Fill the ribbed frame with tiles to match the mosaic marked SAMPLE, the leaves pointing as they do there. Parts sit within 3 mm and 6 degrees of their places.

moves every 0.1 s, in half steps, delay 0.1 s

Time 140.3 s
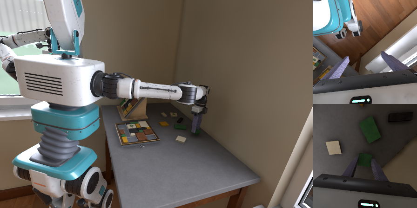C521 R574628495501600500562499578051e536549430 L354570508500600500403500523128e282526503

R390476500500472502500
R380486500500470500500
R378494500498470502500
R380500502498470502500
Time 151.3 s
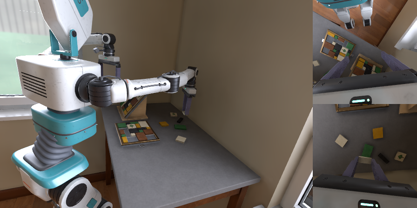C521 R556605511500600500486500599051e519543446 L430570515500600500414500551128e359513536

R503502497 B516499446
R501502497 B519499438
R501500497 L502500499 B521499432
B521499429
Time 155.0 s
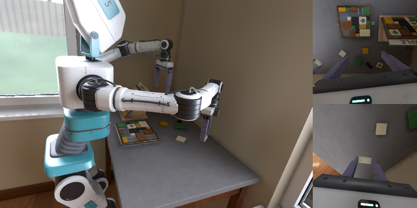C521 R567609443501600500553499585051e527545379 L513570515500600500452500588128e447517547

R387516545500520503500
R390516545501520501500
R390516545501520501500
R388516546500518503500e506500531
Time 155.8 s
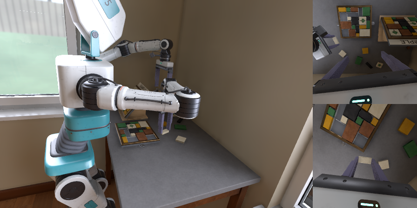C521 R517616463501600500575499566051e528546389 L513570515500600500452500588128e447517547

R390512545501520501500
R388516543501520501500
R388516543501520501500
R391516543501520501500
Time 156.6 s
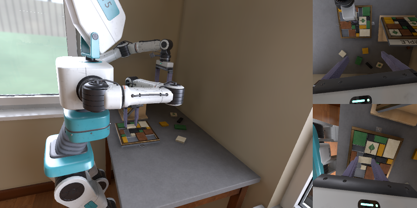C521 R468622482500600500591500541051e520551429 L513570514500600500452500588128e447518546

R467514513501506501500
R487510504
R497508503
hold
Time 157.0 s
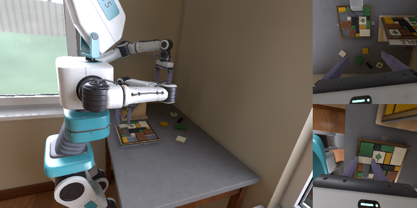C521 R459625486500600500593500536051e516553437 L513570514500600500452500588128e447518546

R500502500
R501502499
hold
hold
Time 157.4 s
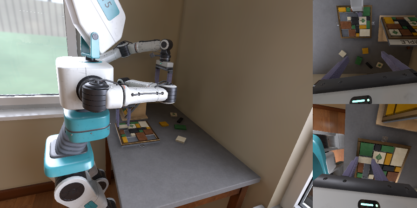C521 R459626486500600500593500536051e516553437 L513570514500600500452500588128e447518546

R501508499
R501516499
R500518500
R500514500
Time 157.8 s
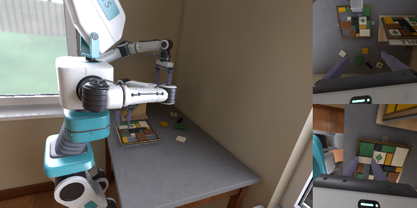C521 R459628486500600500593500536051e516554437 L513570514500600500452500588128e447518546

R501508501
hold
hold
R500502500500500500510
R500500500500500500509
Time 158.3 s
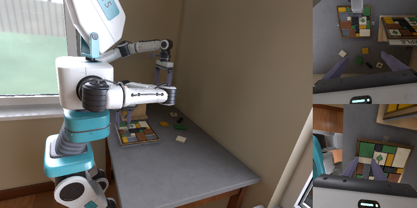C521 R459630486500600500593500536051e516555437 L513570514500600500452500588128e447518546

hold
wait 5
R501502501
hold
hold
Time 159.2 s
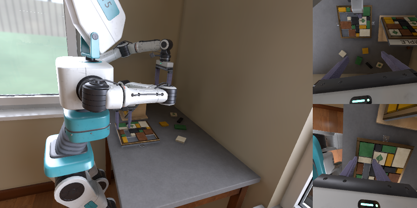C521 R459630486500600500593500536060e516555437 L513570514500600500452500588128e447518546

R501484499
R503468494
R509466486
R517474475
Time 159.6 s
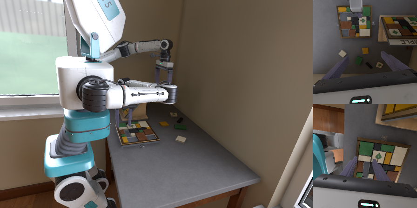C521 R460625485500600500593500536060e516553436 L513570515500600500452500588128e447518546

R527480459
R534486446499500501500
R530490453
R520490469
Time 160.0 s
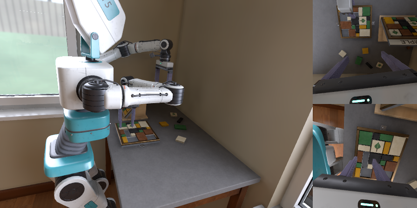C521 R465621477500600500593500536060e522550427 L513570515500600500452500588128e447518547

R510494484
hold
hold
hold
B500500499
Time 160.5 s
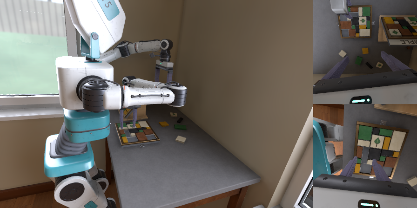C521 R468620473500600500593500536060e524550422 L513570515500600500452500588128e447518546

B499500494
B498500486
B497500479
B496500472
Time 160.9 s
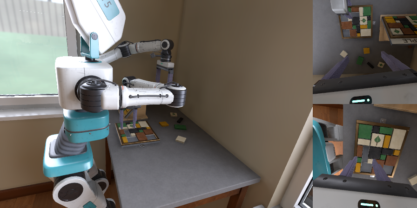C521 R468620471500600500594500534060e523550420 L515570512500600500454500589128e449518546

B496500466
B495500459
L501500498 B494500453
B493501447
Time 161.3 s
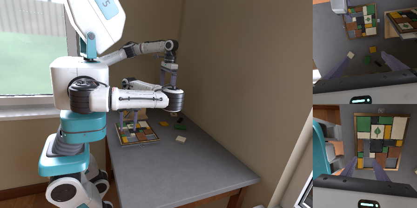C521 R470620463500600500598500522060e518550407 L521570498500600500465500594128e458518540

B492501442
L500500500 B492500437
R501500498 B492500433
B491501429
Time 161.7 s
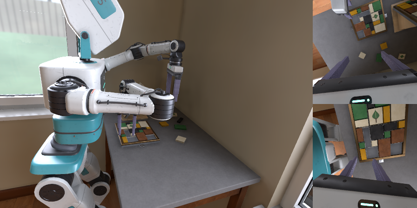C521 R470620452500600500600500506060e507550387 L525570479500600500480500598128e472518529

B490501426
B490501424
B490500421
L501500498 B490500419
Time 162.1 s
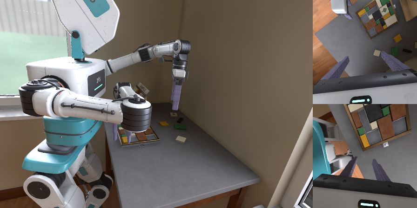C521 R466620435500600500598500480060e489550365 L527570446500600500506500600128e486518511

B489501419
B489501419
B489501419
B490501419
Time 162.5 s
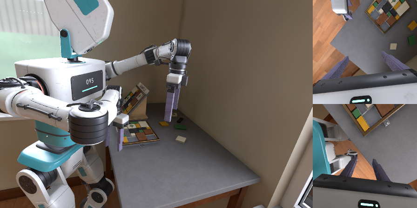C521 R459620421500600500591500459060e463550346 L521570419500600500528500596128e497518488

B490501421
B490501424
B491501427
B491500430
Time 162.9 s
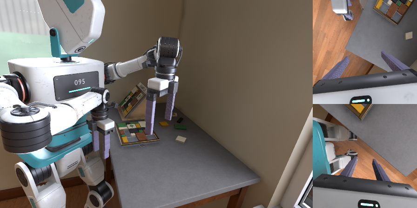C521 R449620408500600500579500438060e434550335 L508570391500600500551500586128e501518464

R500500500 B491500433
B492500438
B493501443
L503500501 B494501449
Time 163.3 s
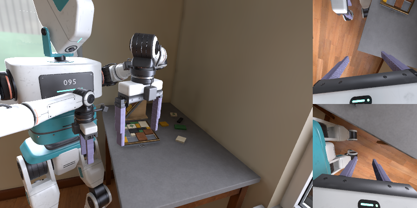C521 R436620399500600500562500422060e407550331 L489570368500600500569500572128e500518443

B494500454
L501500502 B495500460
B496500467
R501500502 B496500474
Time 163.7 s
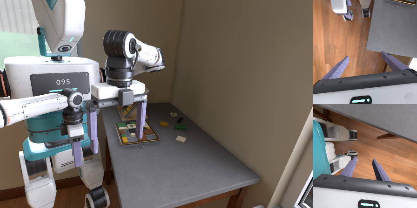C521 R428620395500600500551500414060e389550332 L477570357500600500578500562128e497518429

B497500480
B498500487
L501500502
R503500500 B496500506
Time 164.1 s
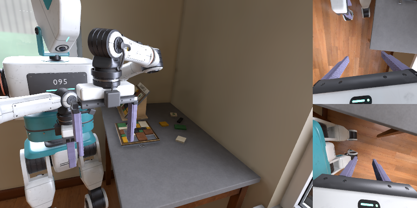C521 R424620394500600500546500411060e381550333 L471570353500600500582500558128e495518423

B488500522
B478499539
L501498504 B470499553
L501498504 B466498560
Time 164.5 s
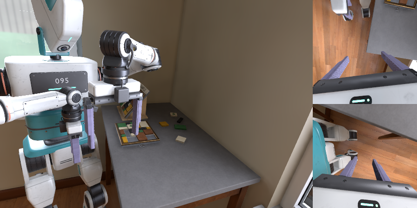C521 R425620402500600500554500416060e385550337 L475570366500600500576500564128e494518434

B465498562
R500500500 B468498558
B474499548
B482499534
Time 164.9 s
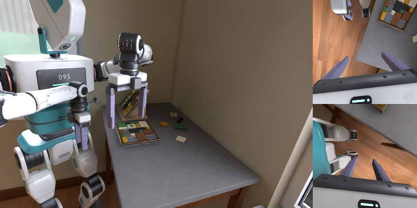C521 R423620422500600500568500427060e396550350 L479570396500600500563500577128e485518466

B491500517
R500502496 L500502496
L501502496
R500500500
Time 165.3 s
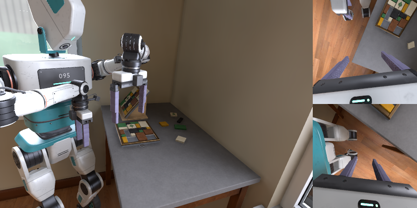C521 R422620426500600500572500430060e399550355 L479570403500600500560500580128e480518477

hold
hold
hold
L511508519500506500460
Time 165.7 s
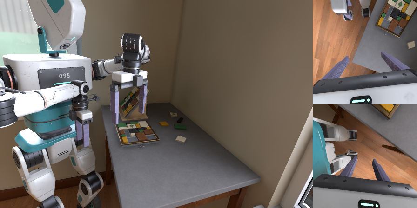C521 R422620426500600500571500430060e399550355 L479570402500600500560500580128e480518476

L525518544500512500460
L541528572500520500460
L552538594500526500500
L558542605501530502500e530528606
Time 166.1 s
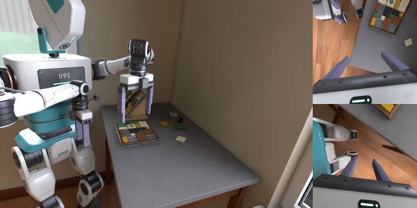C521 R422620426500600500571500430060e399550355 L486575414500600500569500572116e485521486

L558542606501530502460
L558542605502530499460
L558542605502530499475
L558542605502528499500
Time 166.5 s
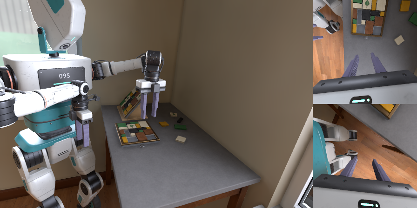C521 R422620426500600500571500430060e399550355 L499585438500600499584500554042e490528509

L558542606502528499500e488526590
L558542606502530499500
L558540605500530500500
L558542605502530499500
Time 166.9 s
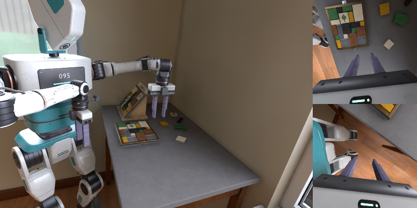C521 R422620426500600500571500430060e399550355 L510593459500600499593500537042e488535530

L558542605502530499500
L558542605502530499500
L558542605502530499500
L559540604500530500500
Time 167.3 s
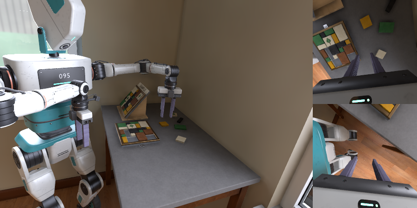C521 R422620426500600500571500430060e399550355 L524604485500600500599500512042e482543545

L559540604499530498500e476510534
L558542605501532497500e482506526
L558542605501532497500
L558542605502530499500
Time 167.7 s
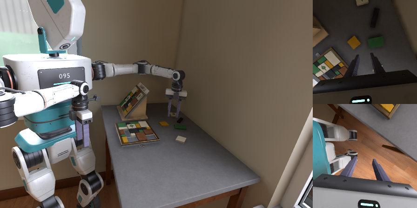C521 R422620426500600500571500430060e399550355 L537613509500600500599500488042e477545553

L559542604502530499500
L559542602499530498500
L555540599499530498500
L545532577501524497500
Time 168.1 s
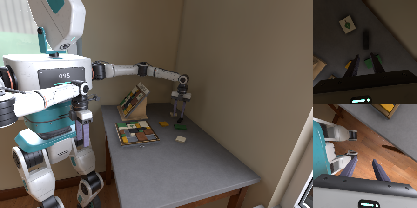C521 R422620426500600500571500430060e399550355 L549621529499600499595501469042e478548552

L531522550501516497500
L518516525501508497500
L509512507
L504506499
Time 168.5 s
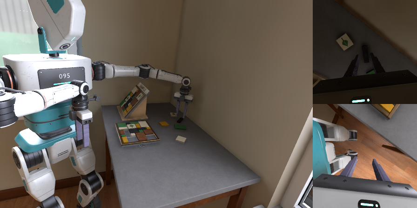C521 R422620426500600500571500430060e399550355 L555627542500600499590500457042e481550547

L501502497
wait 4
L499500498
hold
hold
hold
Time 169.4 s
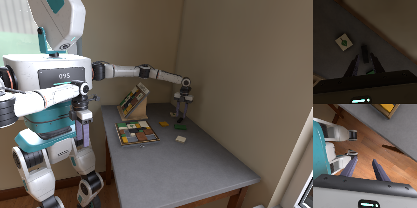C521 R422620426500600500571500430060e399550355 L556628542500600500590500457042e481551547

L500512496500502500500
L500524494501504502500
L500524496
L501518497
